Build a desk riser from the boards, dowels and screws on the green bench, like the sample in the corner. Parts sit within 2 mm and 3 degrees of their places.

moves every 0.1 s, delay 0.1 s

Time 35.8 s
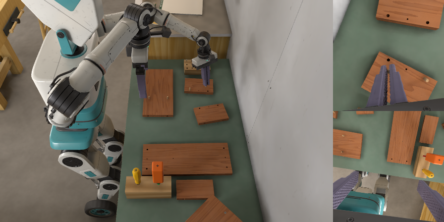C552 R476684428500600499501499400128e434636368 L550783518513597479414500449006e473696554

L505504491
L503504496
L501504499
L500506500
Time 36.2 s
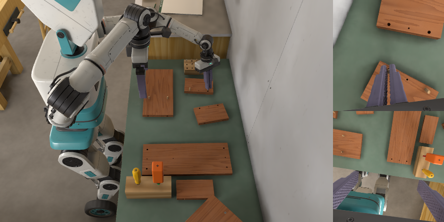C552 R476684428500600500501500400128e434636368 L553785514512597478414499449006e476698549

L500508500
L500506500
hold
hold
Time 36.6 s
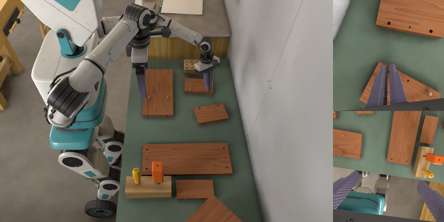C552 R476684428500600500501500400128e434636368 L553787514512597478414499449006e476700548

L500507500
L500513500
L500514500
L500514500
